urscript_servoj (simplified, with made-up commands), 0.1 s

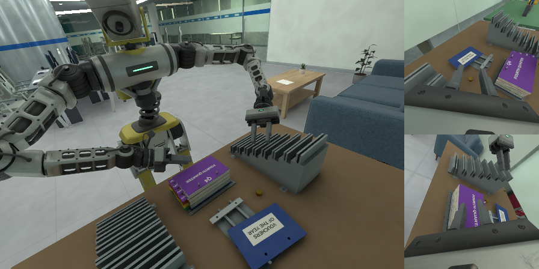R joints 59 52 -107 125 -29 -14 -149, 332 -4 121, 33 86 -38, 68 6 73, 25. L joints 65 74 -89 107 -36 18 -90, 484 209 182, 53 -73 -43, -85 -47 -24, 36. Torso joints 464. Base. Camera 795 -216 544, -71 45 -54, 59 80 -11
right: servoj([1.0335, 0.9133, -1.8648, 2.1815, -0.5024, -0.2366, -2.6069])
right: rq_move(196)
left: servoj([1.1402, 1.2846, -1.5606, 1.8658, -0.6348, 0.3114, -1.5762])
left: rq_move(170)
set_torso([0.464])
set_base([0.000, 0.000, 0.0000])

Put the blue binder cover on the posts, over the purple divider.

right: servoj([1.2539, 0.8776, -2.0080, 2.1276, -0.2975, -0.1183, -2.5379])
right: rq_move(193)
left: servoj([1.1235, 1.2654, -1.5692, 1.8756, -0.6911, 0.1670, -1.6458])
left: rq_move(162)
set_base([0.000, 0.000, -0.0001])
